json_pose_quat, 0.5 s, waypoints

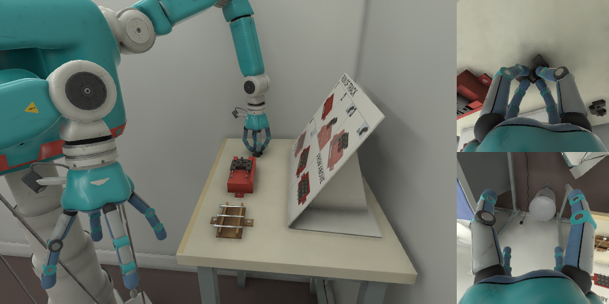R 399 43 149, 19 -12 -97, 2 99 -12, 126, tips 0 -73 123, 72 0 123, 0 72 123, -72 0 123. L 115 617 24, 0 0 -100, -82 57 -1, 18, tips 0 16 123, 16 0 123, 0 -16 123, -16 0 123. Base. Camera 724 -9 426, -70 57 -43, 65 76 -5
{"right": {"position": [0.399, 0.043, 0.149], "rotation": [0.095, 0.004, 0.994, -0.060], "gripper": 0.126, "thumb": [0.000, -0.073, 0.123], "index": [0.072, 0.000, 0.123], "middle": [0.000, 0.072, 0.123], "ring": [-0.072, 0.000, 0.123]}, "left": {"position": [0.115, 0.617, 0.024], "rotation": [0.001, -0.463, 0.887, -0.003], "gripper": 0.018, "thumb": [0.000, 0.016, 0.123], "index": [0.016, 0.000, 0.123], "middle": [0.000, -0.016, 0.123], "ring": [-0.016, 0.000, 0.123]}, "base": [0.000, 0.000, 0.000]}

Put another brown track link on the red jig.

{"left": {"rotation": [0.002, -0.465, 0.885, -0.002], "gripper": 0.000, "thumb": [0.000, 0.006, 0.123], "index": [0.006, 0.000, 0.124], "middle": [0.000, -0.007, 0.123], "ring": [-0.008, 0.000, 0.123]}}
